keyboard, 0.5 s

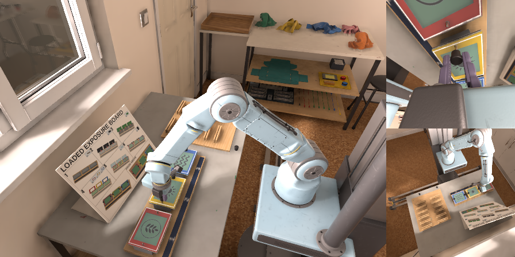R -123 832 566, -1 100 0, -90 -1 44, 20. Base. Camera 1665, -1 65 76, 100 1 0

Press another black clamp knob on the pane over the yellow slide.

> a1 f2 x20
